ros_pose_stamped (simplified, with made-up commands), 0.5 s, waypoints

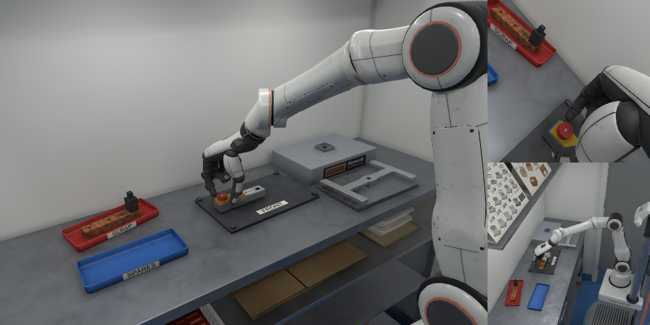R 650 143 65, 3 1 -100, 88 46 3, 26, tips 21 35 177, 22 103 178, 9 61 106, -14 57 94, -30 56 84. Base. Camera -150 450 531, 83 -38 -40, -43 -90 -3
pose: {position: {x: 0.6501, y: 0.1435, z: 0.0646}, orientation: {x: 0.517, y: 0.856, z: 0.011, w: 0.010}}
gripper: {position: 0.0256}
thumb: {thumb_x: 0.0215, thumb_y: 0.0355, thumb_z: 0.1766}
index: {index_x: 0.0217, index_y: 0.1033, index_z: 0.1784}
middle: {middle_x: 0.0092, middle_y: 0.0615, middle_z: 0.1057}
ring: {ring_x: -0.0140, ring_y: 0.0570, ring_z: 0.0936}
little: {little_x: -0.0299, little_y: 0.0558, little_z: 0.0841}
base: {forward: 0.0000, left: 0.0000, turn_left: 0.000}

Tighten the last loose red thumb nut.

pose: {position: {x: 0.6531, y: 0.1447, z: 0.0645}, orientation: {x: 0.495, y: 0.869, z: 0.011, w: 0.009}}
gripper: {position: 0.0124}
thumb: {thumb_x: 0.0215, thumb_y: 0.0388, thumb_z: 0.1766}
index: {index_x: 0.0218, index_y: 0.0958, index_z: 0.1782}
middle: {middle_x: 0.0082, middle_y: 0.0615, middle_z: 0.1055}
ring: {ring_x: -0.0149, ring_y: 0.0571, ring_z: 0.0937}
little: {little_x: -0.0299, little_y: 0.0559, little_z: 0.0852}
